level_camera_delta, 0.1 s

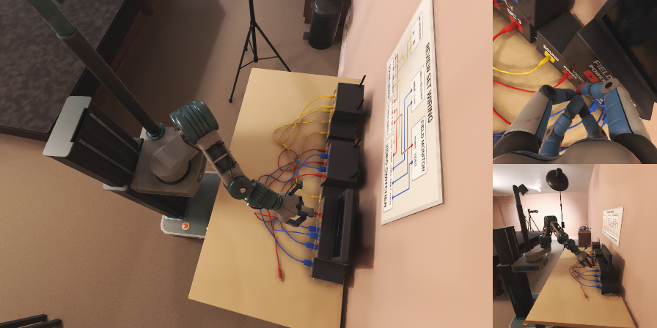R 121 958 177, 63 76 -12, -19 0 -98, 3, tips 0 -12 157, 27 0 157, 0 10 157, 8 0 142. Base. Camera 1064, -9 92 38, 100 10 0

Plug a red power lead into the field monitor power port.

R500500500500500500497t500508498i499500500m500492496r499500501
